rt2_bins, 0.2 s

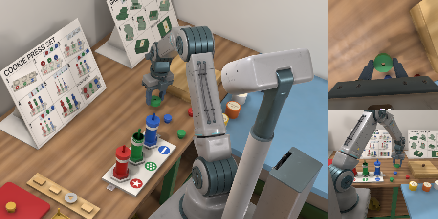R 508 -316 49, 0 -1 -100, -33 -94 1, 48. Base. Camera -344 1019 1367, 39 -65 -65, -78 -61 13

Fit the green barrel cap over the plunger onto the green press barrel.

0 118 155 159 128 128 185 157 128 128 128
